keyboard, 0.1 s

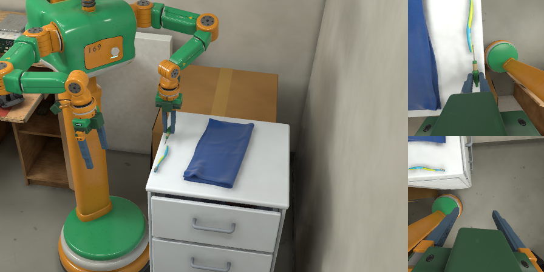R -256 946 1101, 15 99 -7, -30 -2 -95, 80. L -69 1054 1370, 0 100 0, -99 0 14, 14. Camera 1085, 3 62 79, 100 -5 0

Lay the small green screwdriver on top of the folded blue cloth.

L> d5 r9 w1 x13
